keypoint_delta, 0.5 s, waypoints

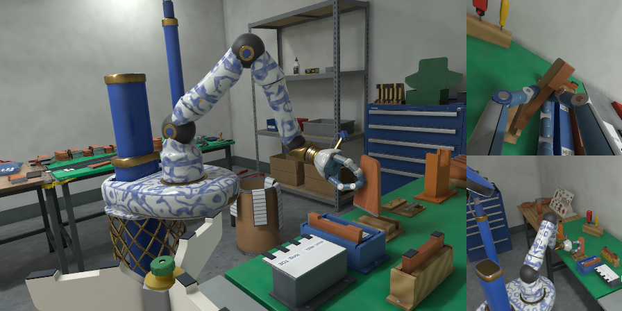R 323 277 829, 57 27 -78, -81 -1 -59, 8, tips 0 -18 146, 5 7 142, -6 7 142. Base. Camera 431, -2 22 98, 100 8 0

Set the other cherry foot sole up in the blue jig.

R507419478473581531481580536t500525485i493482491m510481489 B500500500
